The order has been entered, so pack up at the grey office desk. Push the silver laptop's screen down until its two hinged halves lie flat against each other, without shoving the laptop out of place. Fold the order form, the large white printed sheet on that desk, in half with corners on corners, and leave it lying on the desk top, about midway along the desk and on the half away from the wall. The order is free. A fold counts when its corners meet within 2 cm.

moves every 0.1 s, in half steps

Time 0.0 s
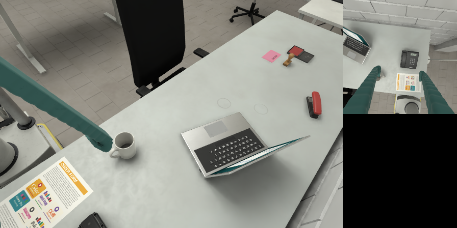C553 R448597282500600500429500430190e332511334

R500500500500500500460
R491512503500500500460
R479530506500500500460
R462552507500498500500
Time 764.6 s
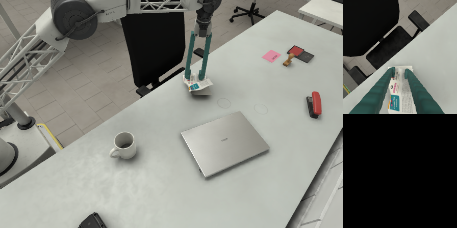C553 R541692466500600499600500493048e424582413

R511506479500534500500
R511506477499534498500
R511506477499534498500
R511506477500534500500
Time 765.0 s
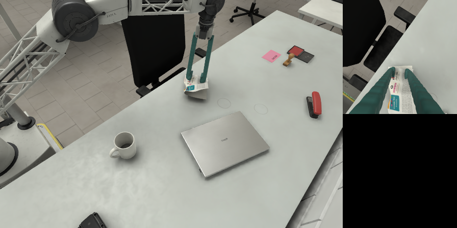C553 R543692462500600499595500469048e425582411

R513506476500534500500
R513506476499534498500
R511506479499532498500
R511506479500532500500
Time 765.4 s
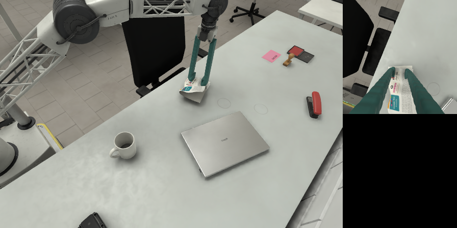C553 R545692457500600500585500447048e426583408

R511506477500534500500
R511506477499534498500
R511506477499534498500
R513506476500534500500
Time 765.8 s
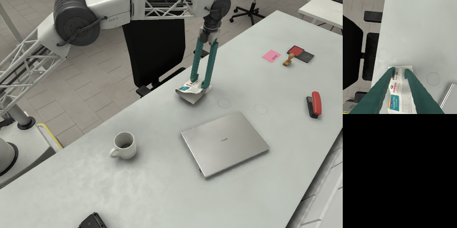C553 R547692453500600500570500429048e428583406

R513504476500534500500
R511506479499534498500
R510506479499534498497
R511504479499534498509
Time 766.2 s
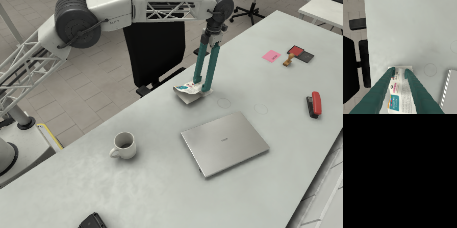C553 R549692449500600500554500416048e429584404

R513506478500534500500
R513506478500534500500
R509506484500524500500
hold
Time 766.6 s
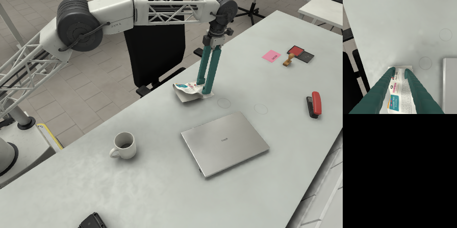C553 R551692445500600500531501405047e431585401

hold
R499506498
hold
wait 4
R499506498499500498495
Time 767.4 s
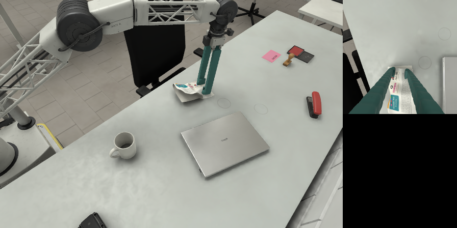C553 R551692445500600500531500405047e430585401

hold
R500508500
hold
R500506500
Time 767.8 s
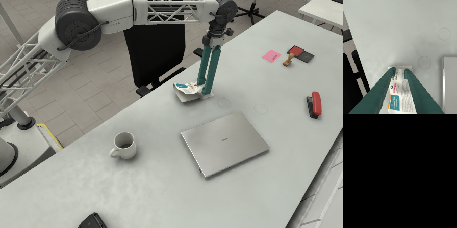C553 R551692444500600500531500405044e430584401

hold
R500506500500500500494
hold
R500508500500500500493
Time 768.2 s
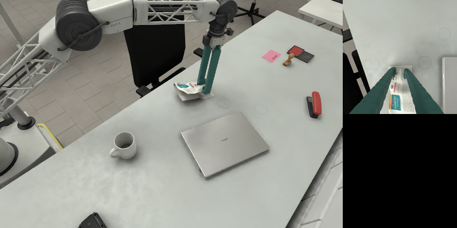C553 R551692444500600500531500405040e430584401

hold
R500508500
R500508500
hold
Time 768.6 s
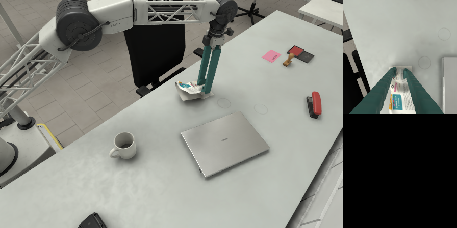C553 R551692444500600500531500405035e430584401

R500506500
hold
hold
hold
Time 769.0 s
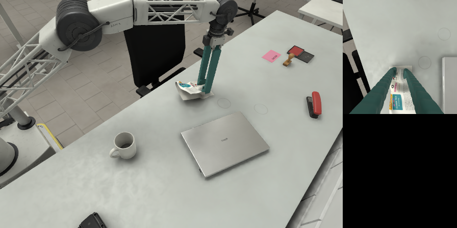C553 R551692444500600500531500405035e430584401

hold
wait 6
R500504500512500504500
R499502498522500509500
R501500496529500511500
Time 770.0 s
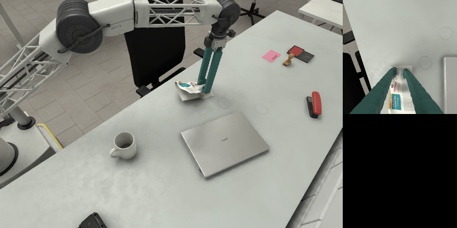C553 R552692444497600507531507405033e432585397

R500498500531500508500
R498494501525502504500
R498492501518502502503
R500488500513502500500
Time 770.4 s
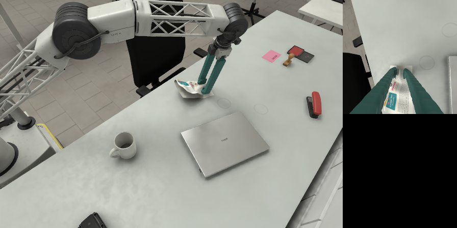C553 R551690445494597523529523407033e433583389

R501486497510502498500
R498480501507500495500
R498482501504500494500
R498478501502502495500
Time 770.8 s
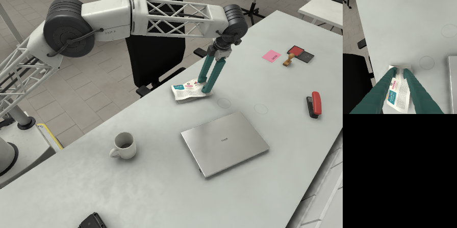C553 R551688444496596527530527408036e430578385

R500476500500502494497
R500480500496502495500
R500480500492500495500
R500482500492500495500
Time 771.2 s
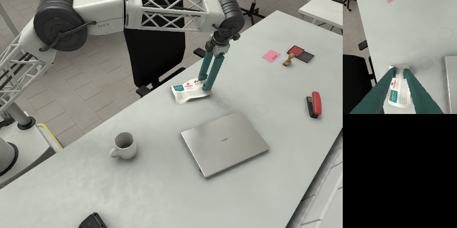C553 R552683444500597525529524408034e427573386

R498480501491500493500
R499482498491502493500
R497482499489502493500
R492484496489500493500
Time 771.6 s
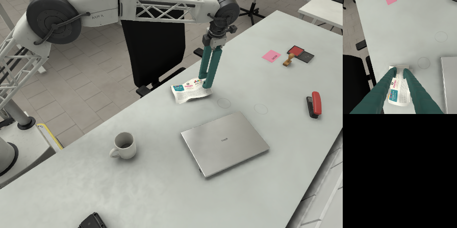C553 R551680444504598520530518406033e422569389

R484486497489500493500
R478488493490500495500
R478490493490500495500
R478488493489500493500
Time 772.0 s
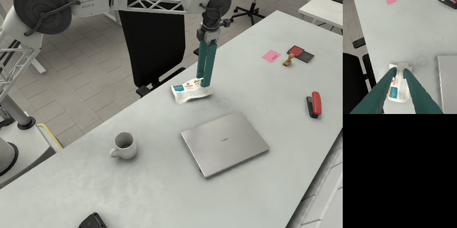C553 R548677443509599513530509405033e416563391

R479488495489500493500
R480488492489500493500
R480490492490500495500
R486492497
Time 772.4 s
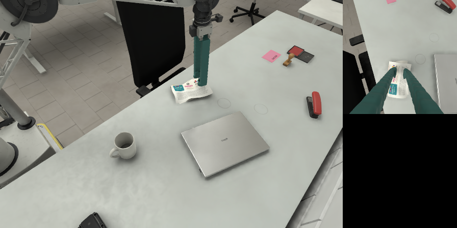C553 R544675442513599506531501405033e409557394

R496496499496500499500
hold
hold
hold
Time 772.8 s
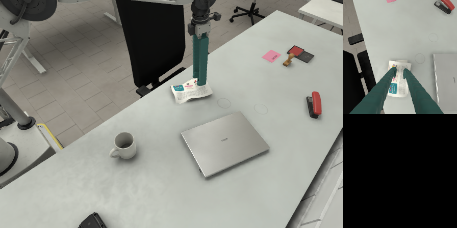C553 R543675442513599504531499405033e408557395

hold
R508502504501500502508
R514506508499502504516
R519512510
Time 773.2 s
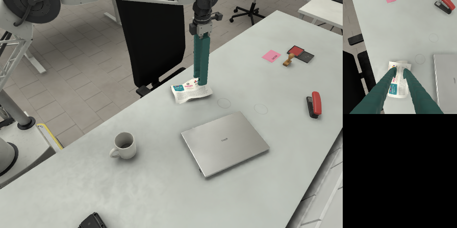C553 R544676443512599504530500405033e411559395

R519510510499500504524
R518508508499500504500
R521512510498500505523
R519510510498500505500
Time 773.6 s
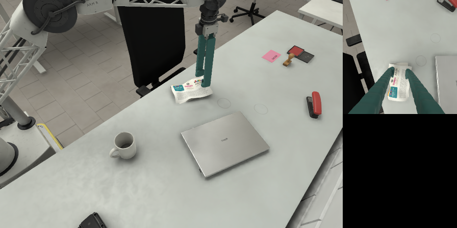C553 R548678445509600503530500405060e418568398

R516512509499500504500
R510518505499500504500
R505524502499500504500
R500530500498500507500
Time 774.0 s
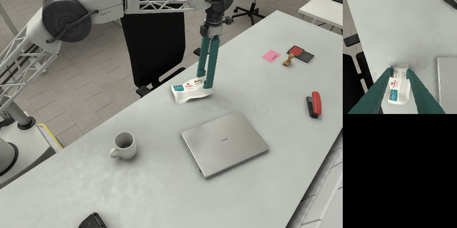C553 R551682446505600502530500405066e425577401

R497528499498500507500
R500532500498500507500
R500526500498500505500
R500532500
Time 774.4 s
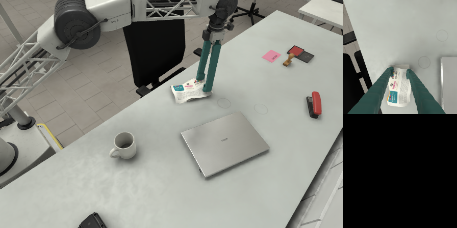C553 R551688446500600500530500405066e430584402

R498526501
R499516498
hold
hold
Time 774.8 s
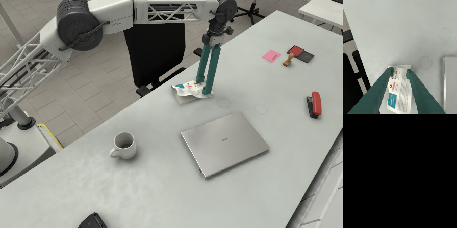C553 R551692446500600500530500405066e430585402

R498500501
hold
hold
R499502498
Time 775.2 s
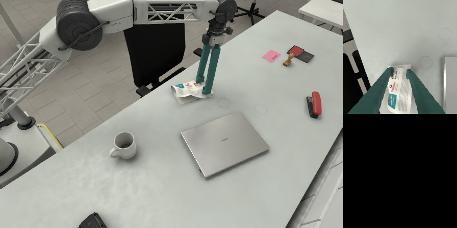C553 R551692446500600500530500405066e430585402

R499506498
R500508500
R500508500
hold
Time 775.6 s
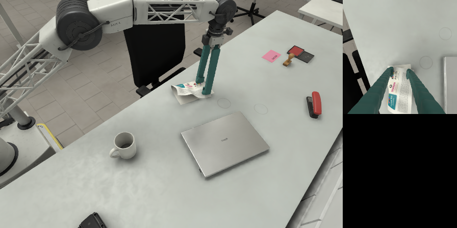C553 R551693446500600500530500405066e430584402

R500508500500500500495
hold
hold
hold
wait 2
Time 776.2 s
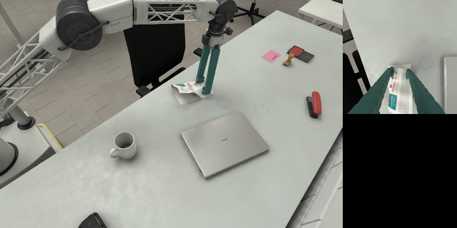C553 R551692446500600500530500405062e430584402

R500508500500500500494
hold
R499508498
hold
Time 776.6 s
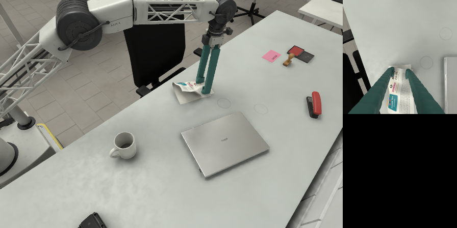C553 R551692446500600500530500405057e430584402

R501508497500500500493
hold
hold
hold
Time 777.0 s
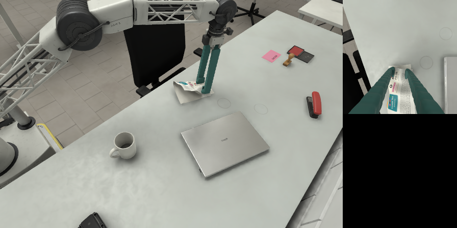C553 R551692446500600501530501405051e430585402

R501508497498500501494
R499508498
hold
hold
